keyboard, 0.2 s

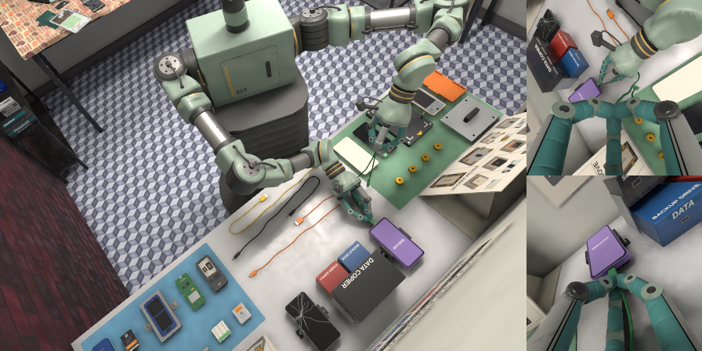R 189 1040 412, 53 31 -79, -51 86 0, 0, tips 0 -3 147, 5 6 148, -6 5 149. L 210 859 534, -28 87 -41, -52 22 83, 0, tips 0 6 134, 5 -4 135, -7 -5 134. Base. Camera 1873, -11 87 48, 99 12 0

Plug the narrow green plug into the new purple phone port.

R> s2 z19 thumb 0 2 -1 index -1 -1 -1 middle 1 -1 -2 L> z3
